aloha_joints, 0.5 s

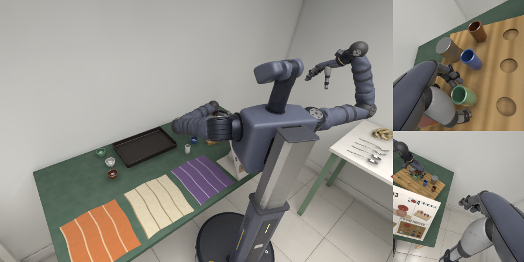R joints 107 87 -35 116 -58 115 -146, 260 -361 1322, -6 13 -99, 97 25 -3, 96, tips 15 -12 123, 21 106 124, 4 106 125, -13 107 122, -28 104 102. L joints 58 25 -71 87 52 -58 18, 576 16 864, -4 1 -100, -74 67 4, 49, tips 15 -15 124, 23 -79 126, 6 -79 125, -10 -41 64, -21 -39 59. Torso joints 722. Base. Camera -630 534 1760, 77 -23 -59, -24 -97 7
[1.005, 0.431, -1.246, 1.520, 0.899, -1.014, 0.306, 0.51, 0.015, -0.015, 0.124, 0.023, -0.079, 0.126, 0.006, -0.079, 0.125, -0.010, -0.041, 0.064, -0.021, -0.039, 0.059, 1.874, 1.522, -0.619, 2.031, -1.012, 2.015, -2.546, 1.00, 0.015, -0.012, 0.123, 0.021, 0.106, 0.124, 0.004, 0.106, 0.125, -0.013, 0.107, 0.122, -0.028, 0.104, 0.102, 0.722, 0.000, 0.000, 0.000]

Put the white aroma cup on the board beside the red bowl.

[1.055, 0.460, -1.211, 1.600, 0.937, -1.100, 0.333, 0.51, 0.015, -0.015, 0.125, 0.023, -0.079, 0.126, 0.006, -0.079, 0.125, -0.010, -0.041, 0.066, -0.021, -0.039, 0.059, 1.875, 1.522, -0.618, 2.031, -1.011, 2.015, -2.545, 1.00, 0.015, -0.012, 0.123, 0.021, 0.106, 0.124, 0.004, 0.106, 0.125, -0.013, 0.107, 0.122, -0.028, 0.104, 0.102, 0.722, 0.000, 0.000, 0.000]
